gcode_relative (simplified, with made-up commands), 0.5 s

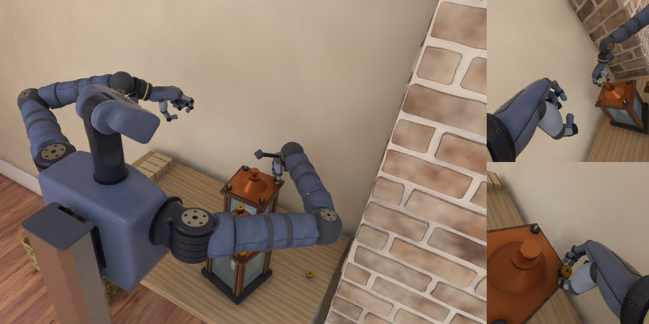R 620 -198 1074, 5 2 -100, 86 52 5, 32, tips 15 23 124, 24 70 125, 6 70 126, -10 40 64, -22 39 56. L 479 116 1282, 33 -34 -88, -62 63 -47, 18, tips 17 -24 106, 17 -70 108, 6 -44 74, -10 -40 66, -21 -39 60. Base. Camera -450 -606 1994, 71 36 -61, 51 -86 7

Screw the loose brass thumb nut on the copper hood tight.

T1 G91 G1 X1.4 Y-0.7 Z-0.3 A-0.2 B0.1 C44.3 S32.1
T1 M100 (ring) 0.1 -0.3 2.3
T1 M100 (little) 0.1 0.1 2.5
T2 G91 G1 X0.0 Y0.0 Z0.0 A0.0 B0.0 C0.0 S18.0
